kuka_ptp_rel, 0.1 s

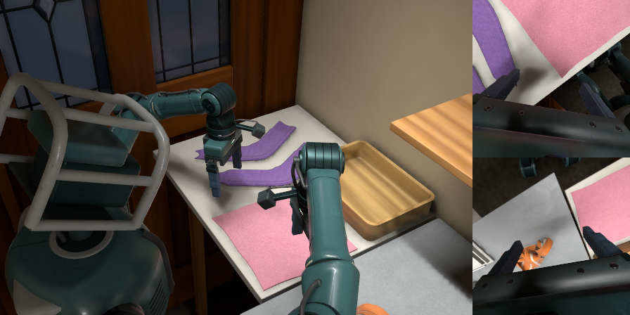R joints 122 21 -93 92 -60 97 -109, 414 -48 1014, 0 0 -100, 0 100 0, 110. L joints 75 72 -48 125 103 -109 16, 348 292 930, 6 -9 -99, -63 -78 3, 110. Torso joints 245. Base. Camera 112 -632 1731, 21 76 -61, 96 -27 0

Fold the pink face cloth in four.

R: PTP_REL {A1 -0.70, A2 -0.48, A3 -0.93, A4 0.94, A5 0.77, A6 -2.48, A7 8.28}
R: GRIP(84.0)
L: PTP_REL {A1 -1.14, A2 0.95, A3 0.43, A4 1.00, A5 0.10, A6 1.81, A7 -3.54}
L: GRIP(84.0)
